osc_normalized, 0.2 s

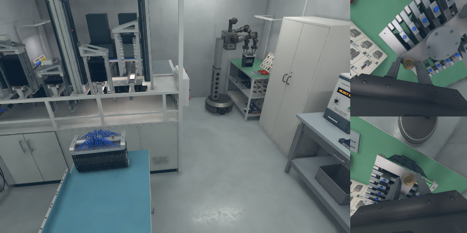R 417 76 264, 0 0 -100, -67 74 0, 40. L 577 79 263, -1 0 -100, -63 78 0, 40. Base. Camera -1267 -3737 1252, 8 86 -51, 99 -10 -1

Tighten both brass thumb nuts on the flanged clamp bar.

[0.000, 0.000, 0.070, 0.000, 0.000, 0.000, 0.27, -0.001, 0.000, 0.063, 0.000, 0.000, 0.000, 0.27, 0.000, 0.000, 0.000]
